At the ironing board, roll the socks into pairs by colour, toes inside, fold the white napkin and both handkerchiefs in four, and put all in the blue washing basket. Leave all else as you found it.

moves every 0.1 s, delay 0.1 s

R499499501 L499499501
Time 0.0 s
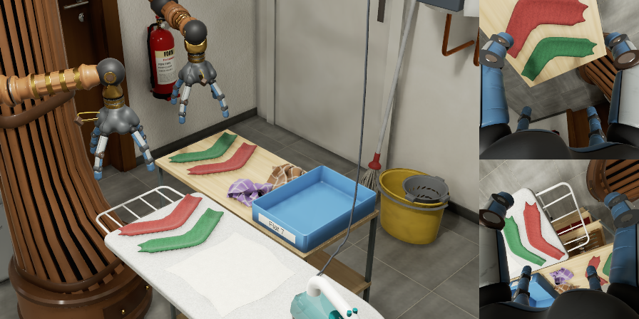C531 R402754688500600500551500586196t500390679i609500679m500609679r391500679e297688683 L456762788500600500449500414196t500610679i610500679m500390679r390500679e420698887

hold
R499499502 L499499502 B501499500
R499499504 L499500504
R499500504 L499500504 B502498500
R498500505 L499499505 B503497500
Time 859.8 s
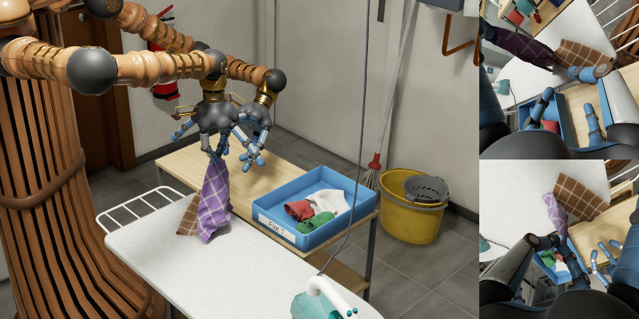C531 R475739663500600500553500585000t500489679i646500657m500506675r354500657e411637586 L489762705454557432417500556042t500535679i639500661m500473679r408500682e453731832

Lr515500502
L498499499r515500501
Lr515500501
Lr515500500
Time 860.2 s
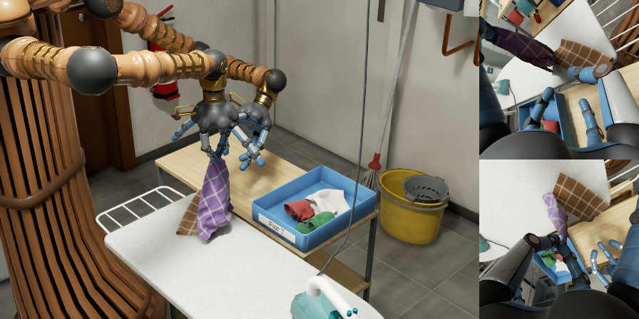C531 R475739663500600500553500585000t500489679i646500657m500506675r354500657e411637586 L489762704454557432417500556042t500535679i639500661m500473679r426500683e453731831

Lr515500499
Lr515500499
L499501499499501499500r513500498
L500503497499501498500r510500498
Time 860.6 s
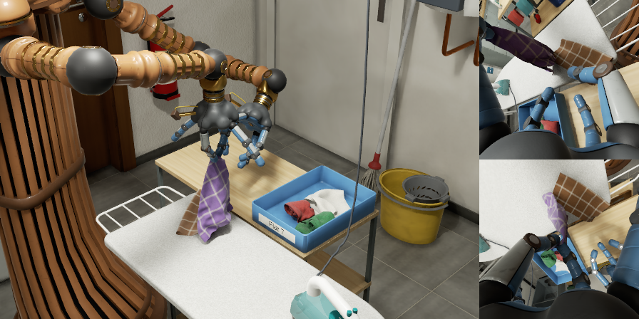C531 R475739663500600500553500585000t500489679i646500657m500506675r354500657e411637586 L489763704454557432418501557042t500535679i639500661m500473679r443500682e453731831

L501507493498502496500r507500498e504500494
L501512488496504493500r506500498e504503490
L501516485494505491500r504500498e502507487
L501517482493505489500e500510485
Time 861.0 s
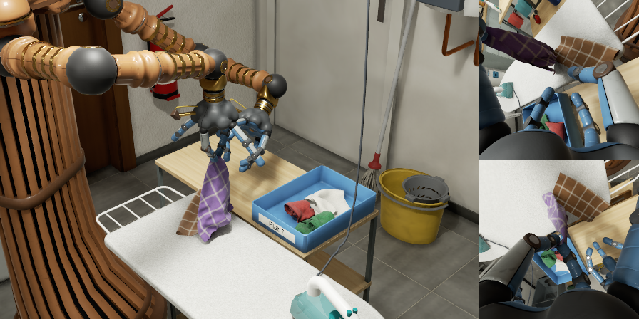C531 R475739663500600500553500585000t500489679i646500657m500506675r354500657e411637586 L490768700455557431422512561042t500535679i639500661m500473679r451500680e454733828

L500517481494506489500
L498518481494506489500
L497517481494505490500
L495515482495504491500
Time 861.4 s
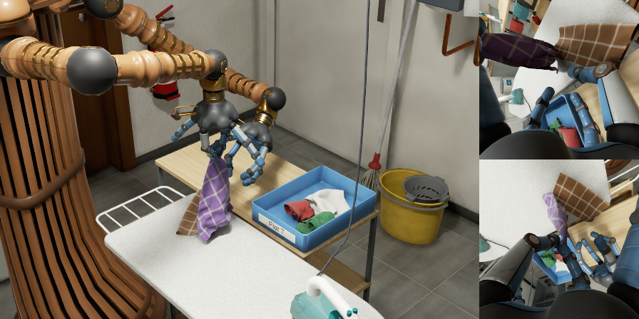C531 R475739663500600500553500585000t500489679i646500657m500506675r354500657e411637586 L490776691457557430431530566042t500535679i639500661m500473679r452500679e453737821

L496511486496503492500
L496507490498502495500
L497503495499501497500
hold
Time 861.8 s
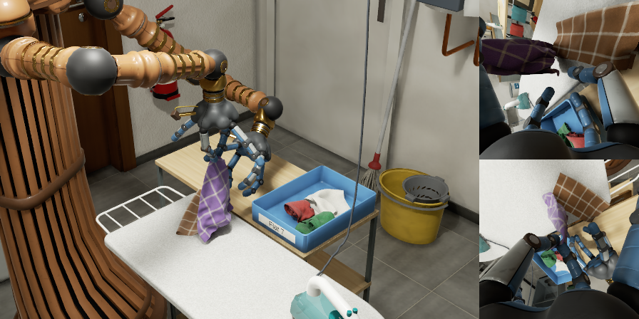C531 R475739663500600500553500585000t500489679i646500657m500506675r354500657e411637586 L489780686459557429436538567042t500535679i639500661m500473679r452500679e452740818

L499499500
hold
hold
Lt500511499r503500500
hold
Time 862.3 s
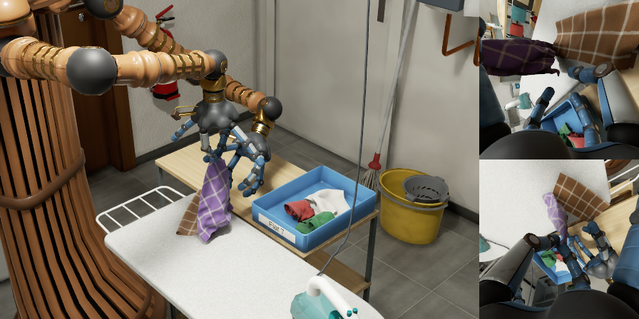C531 R475739663500600500553500585000t500489679i646500657m500506675r354500657e411637586 L489780686460557429436538567044t500537679i639500661m500473679r453500679e452740818

Lt500512500
R498499500500499500500 Lt500515501
Re501499501 Lt500514501
Lt500510500
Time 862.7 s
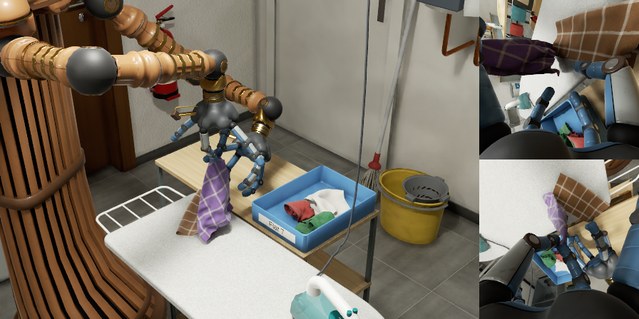C531 R475739663500600500552500585000t500489679i646500657m500506675r354500657e411637586 L489780686460557429436538567063t500556679i639500661m500473679r455500679e452740818

R499499500
hold
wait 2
L497500499
L495501497
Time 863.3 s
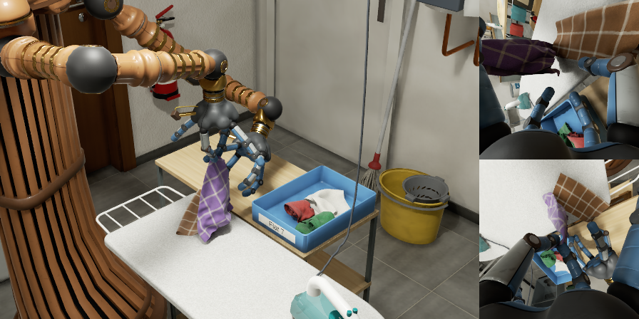C531 R475739663500600500552500585000t500489679i646500657m500506675r354500657e411637586 L489780686460557429436538567067t500560679i639500661m500473679r455500679e452740818

L493502494499501499500
L490503491e502501495
L488503490499501498500
L489502490
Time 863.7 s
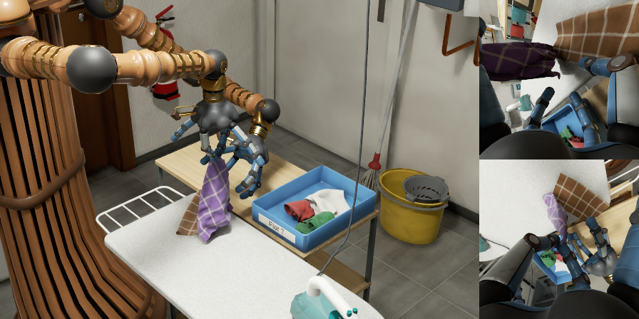C531 R475739663500600500552500585000t500489679i646500657m500506675r354500657e411637587 L485781683459557429438540567067t500560679i639500661m500473679r455500679e451741817

L489501490
L490500490
L492500492
L495500495
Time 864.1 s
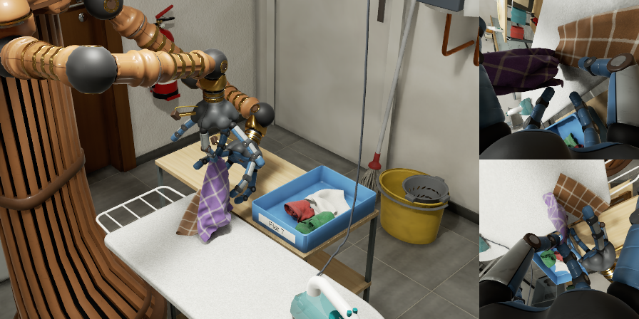C531 R475738663500600500552500585000t500489679i646500657m500506675r354500657e411637587 L481782679460557429438541567067t500560679i639500661m500473679r455500679e450742815

L497499497
hold
hold
hold
